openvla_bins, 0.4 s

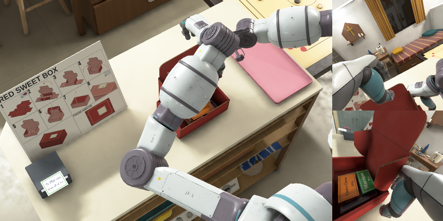R 157 -143 1896, -7 67 74, -96 -24 13, 66, tips 21 15 153, 30 101 155, 6 101 155. L 105 -241 1657, -4 31 95, 55 80 -24, 40, tips 22 -28 153, 30 -88 155, 6 -88 154. Base. Camera 1627, 1 -51 -86

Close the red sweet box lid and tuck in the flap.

127 133 132 128 129 130 114 128 134 128 128 123 128 128 123 128 127 131 135 127 126 128 46 128 120 128 128 135 128 128 137 128 128 128 128
